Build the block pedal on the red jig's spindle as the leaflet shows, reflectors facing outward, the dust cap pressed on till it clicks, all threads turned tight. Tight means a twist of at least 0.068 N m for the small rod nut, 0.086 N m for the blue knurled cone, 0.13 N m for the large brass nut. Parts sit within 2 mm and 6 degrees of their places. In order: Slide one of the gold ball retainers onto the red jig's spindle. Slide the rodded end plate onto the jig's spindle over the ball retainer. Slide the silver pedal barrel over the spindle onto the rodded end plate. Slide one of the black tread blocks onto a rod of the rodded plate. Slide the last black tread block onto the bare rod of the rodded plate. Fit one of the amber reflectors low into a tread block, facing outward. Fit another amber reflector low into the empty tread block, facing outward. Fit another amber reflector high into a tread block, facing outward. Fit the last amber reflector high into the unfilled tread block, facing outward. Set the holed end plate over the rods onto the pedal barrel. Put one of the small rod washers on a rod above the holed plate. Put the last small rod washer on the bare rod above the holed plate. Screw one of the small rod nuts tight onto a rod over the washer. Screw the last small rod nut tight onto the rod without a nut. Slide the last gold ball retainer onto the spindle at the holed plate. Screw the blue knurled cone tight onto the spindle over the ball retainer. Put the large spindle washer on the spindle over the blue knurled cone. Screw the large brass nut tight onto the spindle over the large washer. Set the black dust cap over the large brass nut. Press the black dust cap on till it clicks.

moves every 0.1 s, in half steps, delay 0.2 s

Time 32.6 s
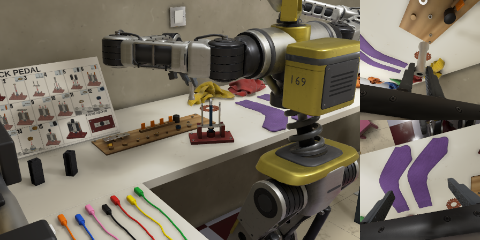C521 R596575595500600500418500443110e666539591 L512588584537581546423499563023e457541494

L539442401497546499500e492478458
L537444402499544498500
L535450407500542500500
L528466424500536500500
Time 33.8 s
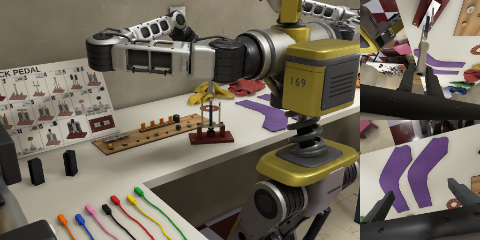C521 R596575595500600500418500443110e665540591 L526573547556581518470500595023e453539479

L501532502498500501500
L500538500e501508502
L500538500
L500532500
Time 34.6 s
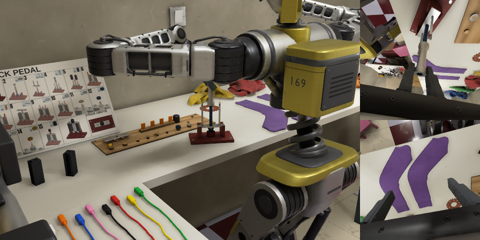C521 R596575595500600500418500443110e665540591 L526584547556581517470501595023e453543479

L500514500
L500532500
L499546498
L499556498
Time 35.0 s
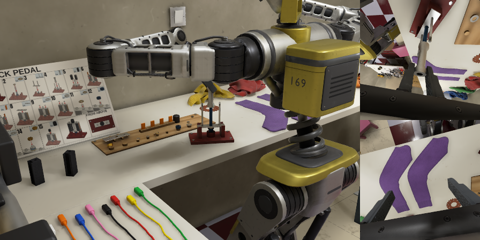C521 R596575595500600500418500443110e665540591 L526586547556581517470500595023e453544479

L500556500
L500550500
L500538500e500508500
L500524500
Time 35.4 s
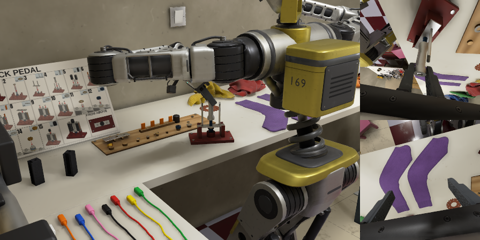C521 R596575595500600500418500443110e665540591 L526599547556581517470501595023e453551479

L498512501
hold
hold
L500500500500500500510
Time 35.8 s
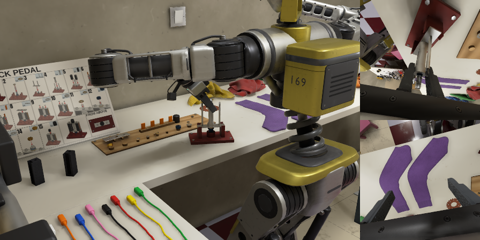C521 R596575595500600500418500443110e666540591 L526603547556581517470500595023e453551479

hold
L500500500
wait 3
L500482500
L500464500
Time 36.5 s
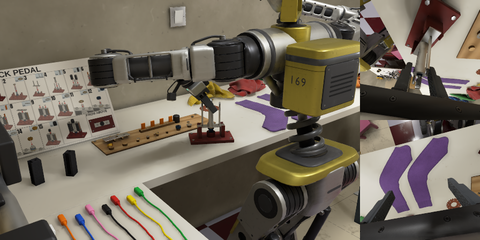C521 R596575595500600500418500443110e666540591 L526603547556581517470500595033e453551479

L500462500
L500470500
L495470498
L485466493499496503500
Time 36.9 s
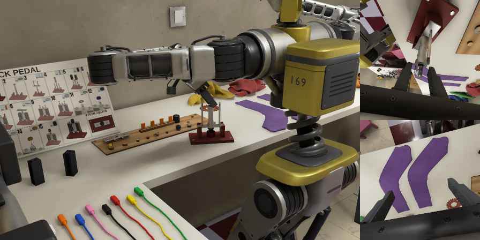C521 R596575595500600500418500443110e666540591 L526596547556581517470500595033e453548479

L457468479498488507500
L428474466496480512507
L408488456494474513500
L400502451493472515500
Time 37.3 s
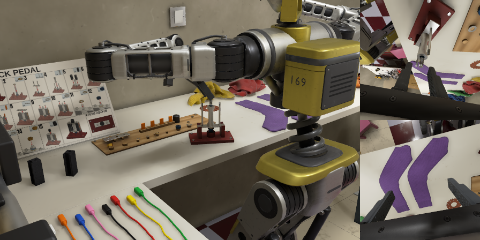C521 R596575595500600500418500443110e666540591 L519589544552583520464500593035e452545469

L395512448491472516500e517492405
L395516448490472514500
L395518448488472515500
L395518448488470515500
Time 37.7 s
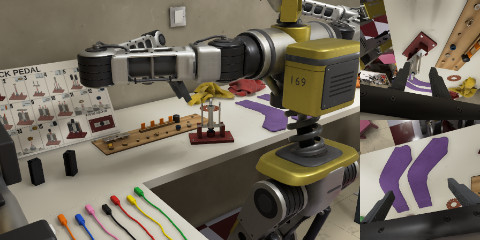C521 R596575595500600500418500443110e666540591 L497590533537590525445500583040e456543448

L395516448488470515500
L396516446488472513500
L396516446485472512500
L396516446485470512500
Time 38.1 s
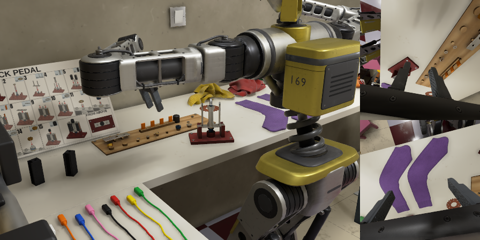C521 R596575595500600500418500443110e666540591 L473593521522595523427500569040e461544435

L396516446485470512500
L396514446484472510500
L398514445484472510500
L398516445484470510500
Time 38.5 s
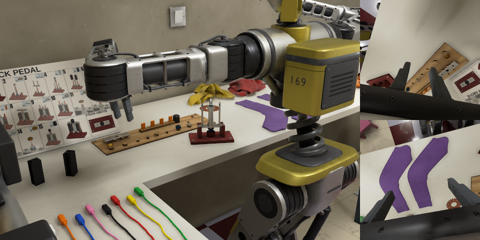C521 R596575595500600500418500443110e666540591 L450597509510598516414500551040e464544430

L400516444484470508500
L405520449485474505500
L424522459487478505500
L445524471491484503500
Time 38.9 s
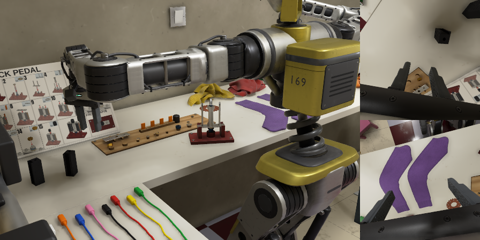C521 R596575595500600500418500443110e666540591 L428600497502600506405500530040e463545432

L469526485495492504500
L490528497
L500518500
L501506502500500500500
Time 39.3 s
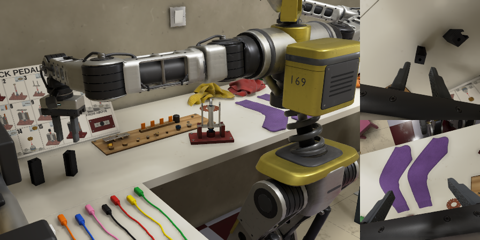C521 R596575595500600500418500443110e666540591 L418606491500600500402500521040e462545434

hold
hold
L501510491500498500500
L503520484
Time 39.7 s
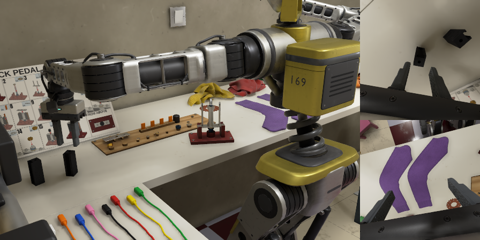C521 R596575595500600500418500443110e666540591 L418607491500600500402500521040e462545434

L502532487500498500500
L500540494
L501538497
L500528500
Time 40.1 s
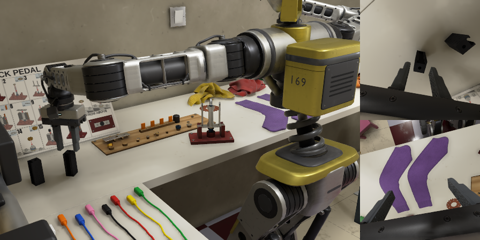C521 R596575595500600500418500443110e666540591 L418613489500600500402500519040e462546433

L500514500
hold
L500500500
L500500500500500500475
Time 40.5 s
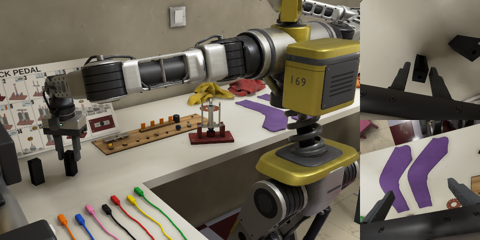C521 R596575595500600500418500443110e666540591 L418618489500600500402500519040e462546434

hold
hold
hold
hold
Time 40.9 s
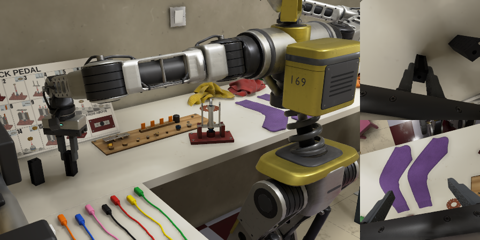C521 R596575595500600500418500443110e666540591 L418618489500600500402500519023e462546434

hold
L513492508500504500500
L532484518500512500500
L554474532500520500500
L573466544500528500500
L586462550500532500500
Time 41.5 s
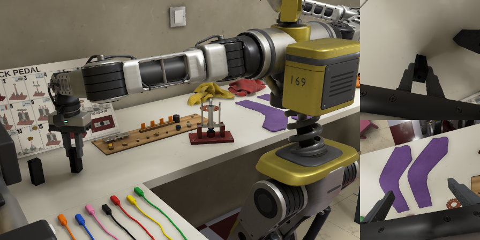C521 R596575595500600500418500443110e666540591 L425615493500600500404500528023e463546433

L590460551499534498500
L591458553499534498500
L590458555499534498500
L591460553499534498500
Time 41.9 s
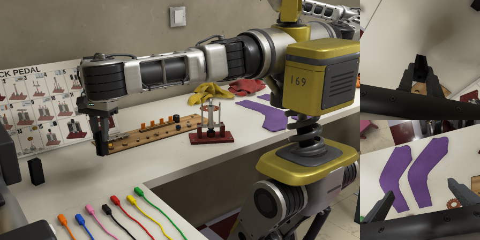C521 R596575595500600500418500443110e666540591 L442607502499600500412500548023e462545433

L591460553502534499500
L591458553502534499500e476496553
L591458553499534498500e474492569
L591458553499534498500e476492581
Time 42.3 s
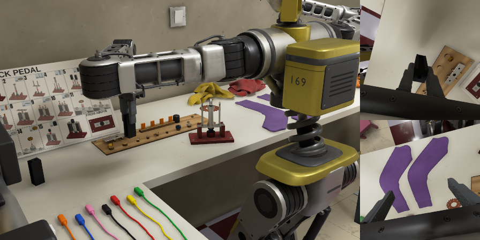C521 R596575595500600500418500443110e666539591 L464597516499600500430499572023e457546444

L589460553499534498500e479490590
L589460553500534500500e486484598
L592458554502536499500e493482605
L592458554499536498500e501476610
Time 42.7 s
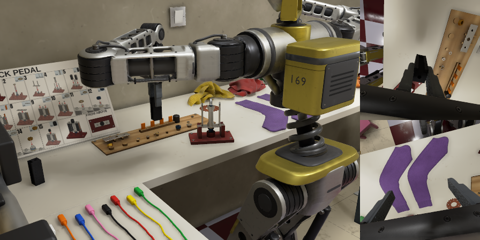C521 R596575595500600500418500443110e666539591 L484587527499600500452500588023e453543464

L591458553499534498500
L588462551500532500500
L583468549502532499500
L570480541501526497500
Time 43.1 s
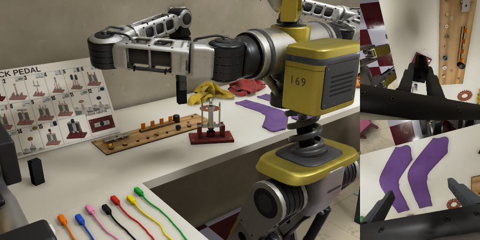C521 R596575595500600500418500443110e666540591 L504578539499600499476500597023e455537489

L551494531502518499500
L527512516500510500500
L508522504
L500516500
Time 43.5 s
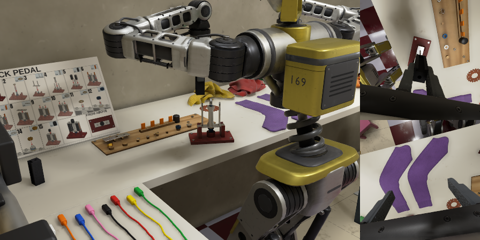C521 R596575595500600500418500443110e666540591 L516577546499600500491500600023e460536502

hold
hold
hold
L497512499502502499500
L496524499502504499500
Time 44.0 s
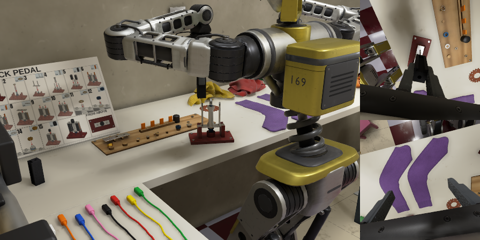C521 R596575595500600500418500443110e666540591 L516579546500600500491500600023e460537502

L496528499
L498528501
L500524500
L500524500
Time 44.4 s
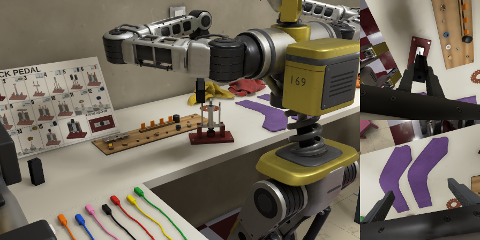C521 R596575595500600500418500443110e666540591 L515584546500600501493499600024e459540501

hold
hold
hold
hold
L500510500
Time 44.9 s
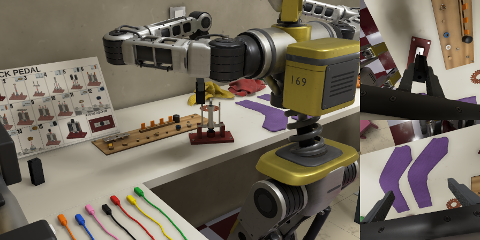C521 R596575595500600500418500443110e666540591 L515584546500600501493499600023e459540501

L500494500
L500478500
L502468499
L502480499
hold
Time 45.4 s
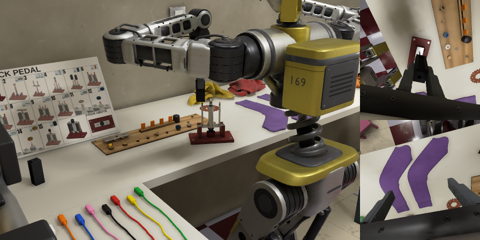C521 R596575595500600500418500443110e666540591 L516580546500600500493500600023e460538502

hold
L500498500
L500500500
L500510500500502500500e499498498
L500522500
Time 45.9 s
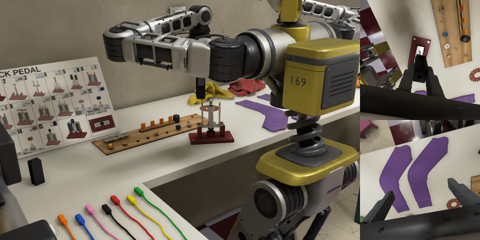C521 R596575595500600500418500443110e666540591 L516580546500600500493500600023e460538502

L500526500
L500526500
L500522500
L500522500
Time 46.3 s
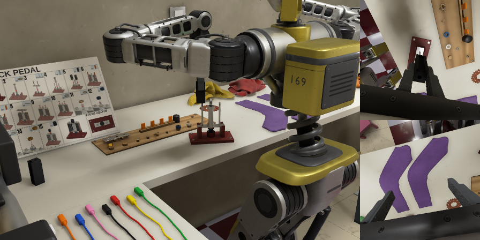C521 R596575595500600500418500443110e666539591 L516584546500600500494500600024e460539501

hold
hold
L500508500
L500492500
L500478500
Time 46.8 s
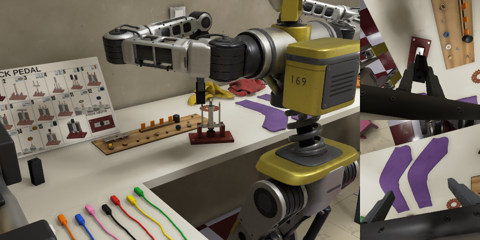C521 R596575595500600500418500443110e666540591 L516584546500600501494499600023e459540501

L500468500
L500478500
hold
hold
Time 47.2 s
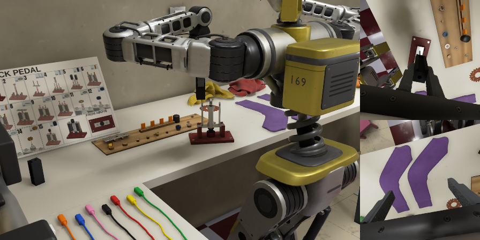C521 R596575595500600500418500443110e666540591 L515579546500600500494500600023e460537501

hold
L501510502
L501522502
L500528500
L499528498
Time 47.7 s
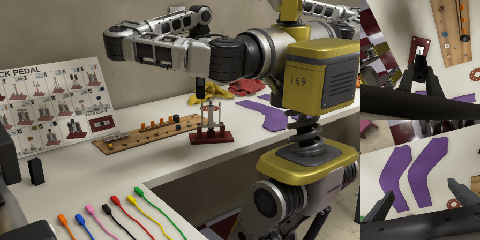C521 R596575595500600500418500443110e666539591 L516581546500600500494500600023e460539502

L499522498
L500522500
hold
L500524500
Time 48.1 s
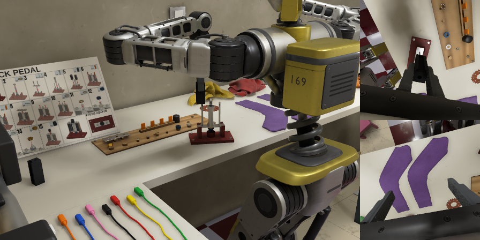C521 R596575595500600500418500443110e666539591 L515584546500600501494499600023e459540501

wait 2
L500508500
L500492500
L500478500498500501500
L500468500
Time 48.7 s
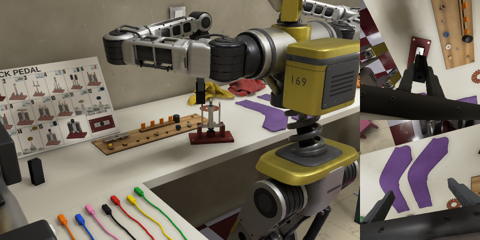C521 R596575595500600500418500443110e666540591 L515584546500600500494500600023e459540501

L500478500
hold
hold
hold
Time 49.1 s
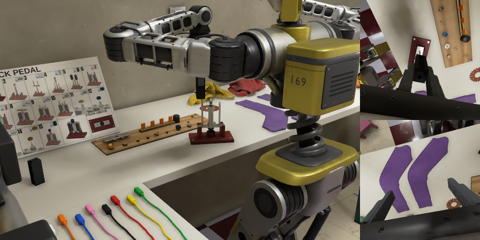C521 R596575595500600500418500443110e666539591 L515579546500600500494500600023e460538502

L503512501498502501500
L504524501499502503500
L503530501e501504502
L500530500e499506498
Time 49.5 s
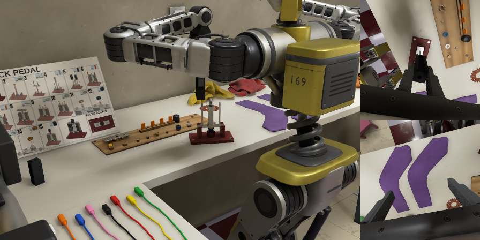C521 R596575595500600500418500443110e666539591 L516581546499600499495501600023e460538502

L500524500
L500518500
L500510500
hold
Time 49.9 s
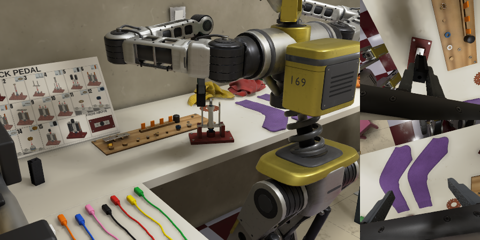C521 R596575595500600500418500443110e666540591 L516587546499600499495501600023e460540503

hold
L500502500
L500498500
L502496499
hold
L500500500
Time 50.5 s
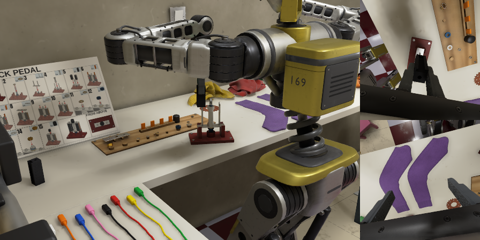C521 R596575595500600500418500443110e666540591 L516587546499600499495501600023e460540503

L500504500
L499506498
L499506498
hold
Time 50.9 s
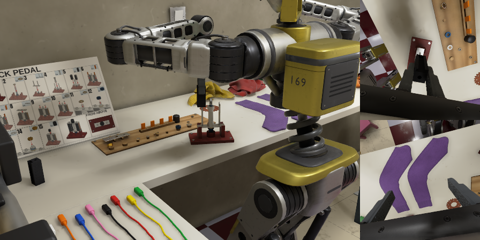C521 R596575595500600500418500443110e666540591 L516587546499600499495501600023e460541502

hold
hold
L500514500
L500530500
L500544500
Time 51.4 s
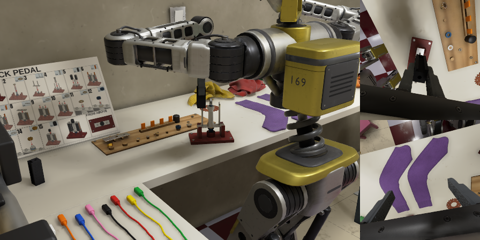C521 R596575595500600500418500443110e666540591 L516588546499600499495500600023e460542502

L500552500
L500554500
L500546500
L500534500
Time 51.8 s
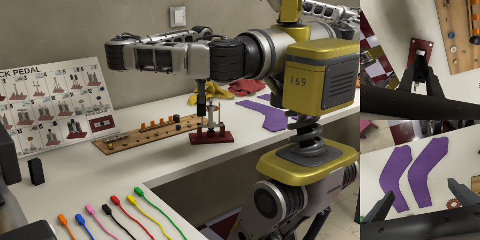C521 R596575595500600500418500443110e666540591 L516597546499600499495501600023e460546502

L500524500
L500512500
hold
hold
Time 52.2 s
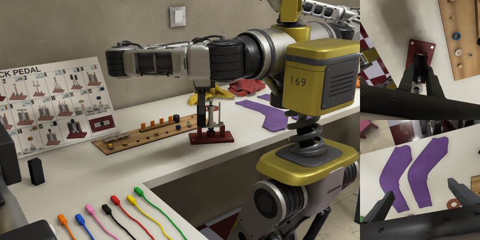C521 R596575595500600500418500443110e666540591 L516605546499600499495501600024e460551502

L500502500498500501510
L500502500498500501508
hold
hold
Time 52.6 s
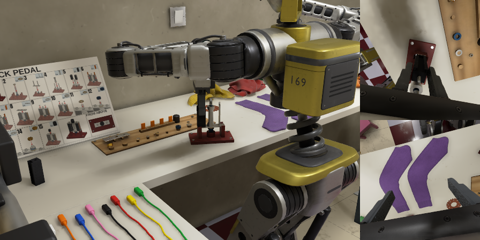C521 R596575595500600500418500443110e666540591 L516605546499600499495501600031e460551502

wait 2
L500480500
L500460500
L500458500
L500464500
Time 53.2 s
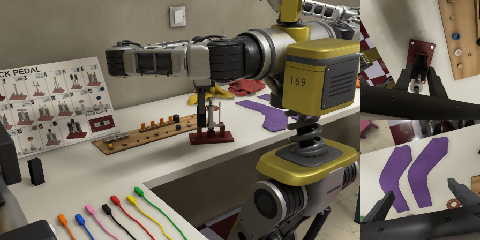C521 R596575595500600500418500443110e666540591 L516601546499600499495501600031e460548502

L495468498
L482472492500496500500
L455478474500488500500
L428484458500482500509
